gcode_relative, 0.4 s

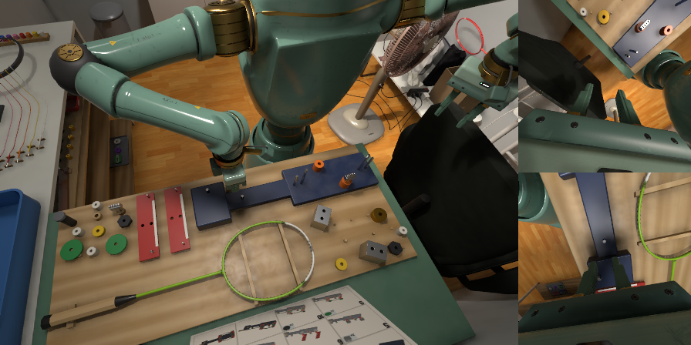R 353 -301 141, 1 1 -100, 100 0 1, 27. L 402 218 302, 0 1 -100, -87 -50 0, 42. Base. Camera 658 -339 733, -46 16 -87, 28 96 3

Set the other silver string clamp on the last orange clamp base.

T1 G91 G1 X-16.9 Y-113.1 Z-1.9 A0.0 B0.5 C0.0 S26.9
